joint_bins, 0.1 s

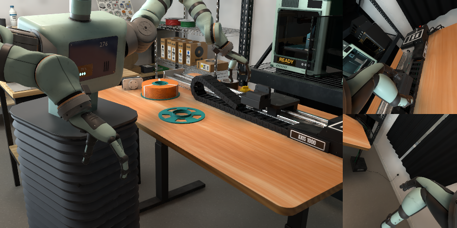R joints 100 94 -94 120 85 -53 63, 516 -297 933, -1 0 -100, 98 19 -1, 81, tips 13 -11 103, 17 87 105, 3 90 105. L joints 49 135 -69 136 61 -41 107, 360 498 924, 6 -2 -100, -78 -62 -4, 31, tips 13 -10 105, 13 -69 105, 5 -37 62. Torso joints 185. Base. Camera 1024 -697 1273, -61 72 -34, 77 64 0

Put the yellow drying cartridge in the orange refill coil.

128 128 128 128 128 128 128 255 128 128 128 128 128 128 128 128 128 127 131 122 123 128 130 135 99 128 128 128 128 128 128 128 128 128 128 128 128 128
